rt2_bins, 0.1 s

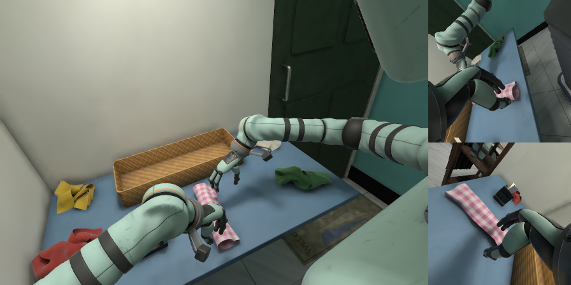R 516 -8 855, 1 7 -100, 9 99 7, 55, tips 12 5 105, 18 73 105, 3 73 105. L 356 122 898, 0 0 -100, -38 92 0, 20, tips 13 -23 104, 18 -56 105, 3 -55 105. Base. Camera 64 246 1370, 74 -37 -56, -49 -87 -8

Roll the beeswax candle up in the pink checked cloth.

0 125 129 128 125 128 128 81 128 128 128 128 128 128 128 128 128 126 138 128 129 128 135 192 128 128 128 128 128 128 128 128 128 128 128 128
